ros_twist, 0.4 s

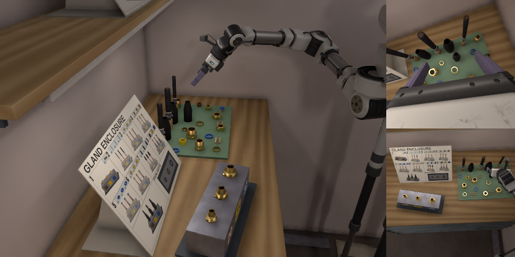R 865 -125 222, 63 1 -78, 1 -100 0, 110. Base. Camera 563 1127 708, 22 -84 -49, -97 -24 -1

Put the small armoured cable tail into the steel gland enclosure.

twist: {linear: {x: 0.140, y: -0.092, z: -0.082}, angular: {x: 0.00, y: 0.15, z: -0.39}}
gripper: {position: 0.055}
cmd_vel: {linear: {x: 0.000, y: 0.000}, angular: {z: 0.000}}
